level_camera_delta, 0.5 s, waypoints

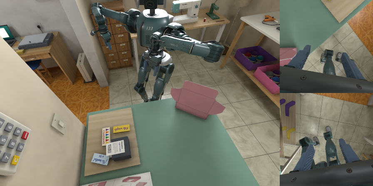R -309 588 983, 0 100 0, -54 0 84, 60. L 18 589 652, -18 96 -20, -72 1 70, 74. Base. Camera 1727, -6 78 63, 100 8 0

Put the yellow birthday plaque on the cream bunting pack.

R500500500 L500500500 B640424529
